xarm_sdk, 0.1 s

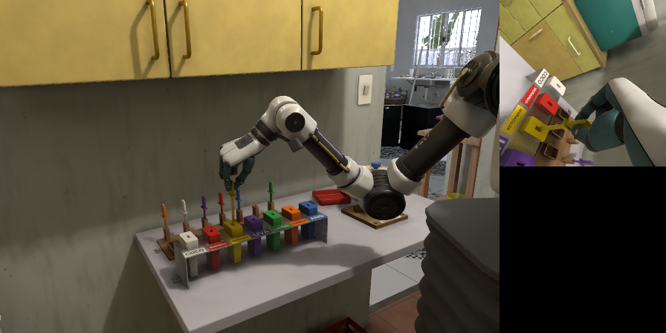R 533 -326 215, 25 -28 -93, 88 47 9, 0, tips 15 36 124, 17 53 126, 7 45 63, -10 42 56, -22 42 51. Base. Camera 465 527 517, 2 -96 -28, -100 -1 -3
arm.set_servo_cartesian([533.0, -325.9, 215.0, 174.2, 21.0, 115.9])
arm.set_gripper_position(0)
arm.move_thumb(15.2, 36.2, 123.9)
arm.move_index(17.0, 53.2, 125.5)
arm.move_middle(6.6, 45.3, 62.6)
arm.move_ring(-10.1, 42.1, 56.1)
arm.move_little(-21.9, 41.5, 50.8)
base.move(0.0, 0.0, 0.0)

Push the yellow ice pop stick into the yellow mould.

arm.set_servo_cartesian([533.1, -326.4, 204.3, 173.6, 21.0, 116.0])
arm.move_thumb(17.1, 50.8, 118.9)
arm.move_index(18.8, 40.0, 119.7)
arm.move_middle(6.6, 44.5, 63.4)
arm.move_ring(-10.6, 41.6, 56.7)
arm.move_little(-21.1, 40.7, 51.5)
